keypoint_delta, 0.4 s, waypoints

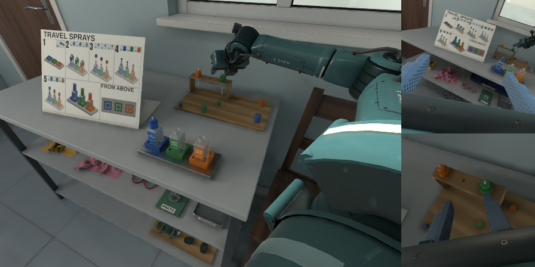R 72 281 691, -21 65 73, 97 5 23, 44. L -441 148 -56, 6 7 100, 100 -3 -6, 110. Base. Head -41 40. Camera 431, 0 64 77, 100 0 0

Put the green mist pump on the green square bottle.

R526512530499495505497488511 L500500500 B500500500
